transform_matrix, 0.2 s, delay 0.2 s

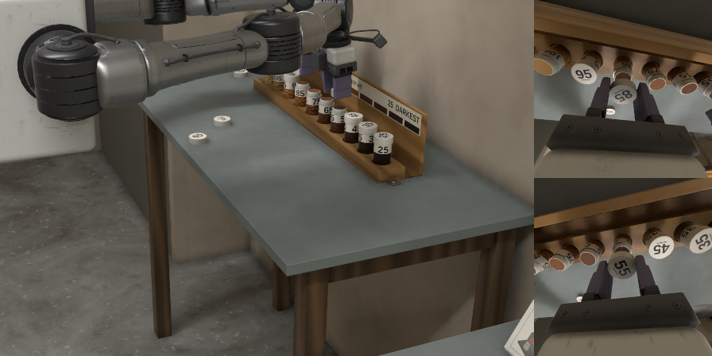R 657 81 943, 10 0 -99, 1 -100 0, 38. L 663 270 940, 0 0 -100, 1 -100 0, 38. Base. Camera -158 -1482 1518, 35 84 -41, 92 -38 1
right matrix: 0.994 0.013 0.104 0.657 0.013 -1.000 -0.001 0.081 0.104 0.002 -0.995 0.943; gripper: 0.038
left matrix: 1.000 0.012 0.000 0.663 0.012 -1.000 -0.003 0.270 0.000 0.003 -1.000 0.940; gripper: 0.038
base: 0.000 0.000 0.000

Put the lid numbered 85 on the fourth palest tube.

right matrix: 0.995 0.012 0.104 0.657 0.013 -1.000 -0.001 0.081 0.104 0.003 -0.995 0.943; gripper: 0.030
left matrix: 1.000 0.012 -0.001 0.663 0.012 -1.000 -0.003 0.270 -0.001 0.003 -1.000 0.908; gripper: 0.028
